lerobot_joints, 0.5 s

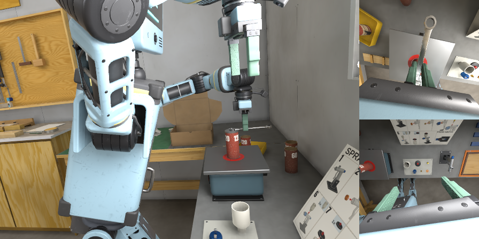R joints 6 134 46 102 -41 101 -140, 358 -296 515, 0 0 -100, 0 -100 0, 110. L joints 118 26 -90 96 98 -94 56, 484 101 266, 0 2 -100, -24 -97 -2, 13. Torso joints 464. Base. Camera 193 -794 531, 2 98 -21, 99 -5 -12
{"right_j1.pos": 6.2, "right_j2.pos": 134.1, "right_j3.pos": 45.8, "right_j4.pos": 101.9, "right_j5.pos": -41.4, "right_j6.pos": 101.3, "right_j7.pos": -139.5, "right_grip.pos": 100, "left_j1.pos": 118.5, "left_j2.pos": 26.3, "left_j3.pos": -90.3, "left_j4.pos": 95.9, "left_j5.pos": 98.5, "left_j6.pos": -94.0, "left_j7.pos": 55.6, "left_grip.pos": 12, "t1.pos": 464.3, "forward.pos": 0.0, "left.pos": 0.0, "turn_left.pos": 0.0}

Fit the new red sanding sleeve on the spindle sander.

{"right_j1.pos": 6.4, "right_j2.pos": 133.7, "right_j3.pos": 45.7, "right_j4.pos": 102.0, "right_j5.pos": -41.6, "right_j6.pos": 101.4, "right_j7.pos": -139.7, "right_grip.pos": 100, "left_j1.pos": 118.0, "left_j2.pos": 24.8, "left_j3.pos": -89.5, "left_j4.pos": 96.1, "left_j5.pos": 98.6, "left_j6.pos": -93.8, "left_j7.pos": 49.7, "left_grip.pos": 0, "t1.pos": 464.2, "forward.pos": -0.3, "left.pos": -0.1, "turn_left.pos": 0.0}
